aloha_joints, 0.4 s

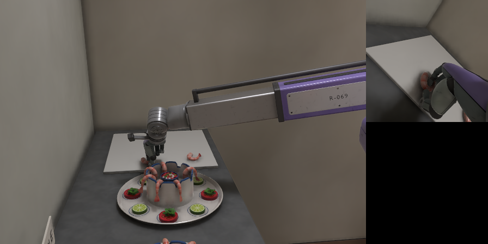R joints -5 78 232 -36 -66 76, 814 -28 8, 0 0 -100, 50 -86 0, 0, tips 18 35 104, 19 60 104, 7 33 74, -8 29 68, -17 31 60. Torso joints 703. Base. Camera 396 1002 532, 26 -91 -31, -96 -27 -1
[-0.085, 1.368, 0.232, -0.637, -1.146, 1.331, 0.00, 0.018, 0.035, 0.104, 0.019, 0.060, 0.104, 0.007, 0.033, 0.074, -0.008, 0.029, 0.068, -0.017, 0.031, 0.060, 0.703, 0.000, 0.000, 0.000]

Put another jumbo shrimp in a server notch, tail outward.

[-0.100, 1.408, 0.194, -0.604, -1.111, 1.206, 0.01, 0.018, 0.037, 0.102, 0.020, 0.055, 0.102, 0.007, 0.033, 0.072, -0.008, 0.029, 0.065, -0.016, 0.031, 0.059, 0.703, 0.000, 0.000, 0.000]
